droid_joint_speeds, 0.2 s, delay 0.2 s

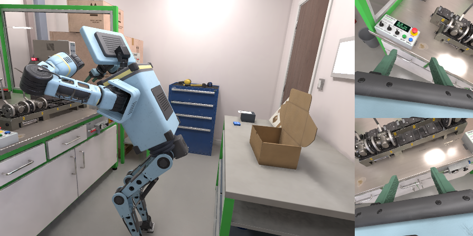R joints 142 51 -78 135 71 -104 89, 471 -224 299, 74 -16 -65, -20 -98 1, 70. L joints 142 49 -78 134 71 -105 91, 473 214 305, 75 16 -65, 21 -98 1, 70. Torso joints 366. Base. Camera -362 1237 485, 11 -96 -26, -99 -13 6

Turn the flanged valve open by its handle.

[-0.01, 0.00, 0.00, -0.01, -0.01, 0.01, -0.01, 0.36, 0.00, 0.00, 0.00, -0.01, -0.01, 0.00, -0.01, 0.36, 0.000, 0.000, -0.004, -0.07]
